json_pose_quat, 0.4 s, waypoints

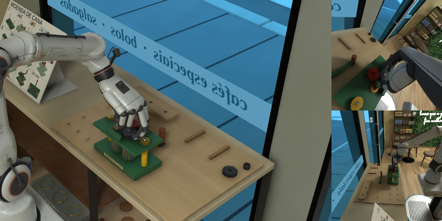R 491 -24 162, 0 0 -100, 25 -97 0, 45, tips 22 32 177, 34 98 178, 9 98 178, -14 61 79, -31 59 72. Base. Camera -379 -1063 1176, 58 58 -57, 73 -68 5
{"arm": {"position": [0.491, -0.024, 0.162], "rotation": [0.000, 0.992, 0.125, 0.000], "gripper": 0.045, "thumb": [0.022, 0.032, 0.177], "index": [0.034, 0.098, 0.178], "middle": [0.009, 0.098, 0.178], "ring": [-0.014, 0.061, 0.079], "little": [-0.031, 0.059, 0.072]}, "base": [0.000, 0.000, 0.000]}

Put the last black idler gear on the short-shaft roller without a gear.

{"arm": {"position": [0.527, -0.063, 0.187], "rotation": [0.001, 0.993, 0.115, 0.003], "gripper": 0.059, "thumb": [0.022, 0.026, 0.177], "index": [0.034, 0.107, 0.178], "middle": [0.009, 0.106, 0.178], "ring": [-0.013, 0.057, 0.090], "little": [-0.031, 0.056, 0.081]}}
